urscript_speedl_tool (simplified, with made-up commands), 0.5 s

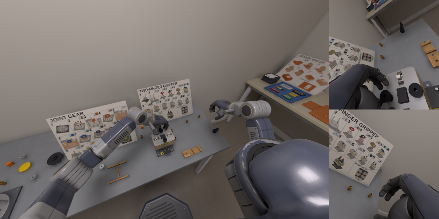R 287 473 420, -4 99 17, -17 -17 97, 35, tips 15 22 124, 24 72 126, 6 72 125, -10 40 66, -21 39 60. L -22 578 378, 2 100 -1, -78 0 -63, 44, tips 15 -17 125, 24 -76 126, 6 -76 125, -10 -41 62, -22 -40 57. Base. Head -20 46. Camera 726, 0 72 70, 100 0 0

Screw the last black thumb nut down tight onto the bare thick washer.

right: speedl(in_tool([0.000, 0.000, 0.000, 0.00, 0.00, 0.00]), a=5)
right: rq_move(160)
right: set_thumb([0.000, 0.000, 0.000])
right: set_index([0.000, 0.000, 0.000])
right: set_middle([0.000, 0.000, 0.000])
right: set_ring([0.000, 0.000, 0.000])
right: set_little([0.000, 0.000, 0.000])
left: speedl(in_tool([0.013, -0.013, -0.009, 0.16, -0.03, 0.00]), a=5)
left: rq_move(139)
left: set_thumb([0.000, -0.002, 0.000])
left: set_index([0.000, 0.000, 0.000])
left: set_middle([0.000, 0.000, 0.000])
left: set_ring([0.000, 0.000, 0.006])
left: set_little([0.000, 0.001, 0.005])
set_base([0.000, 0.000, 0.000])
set_head([0.00, 0.00])
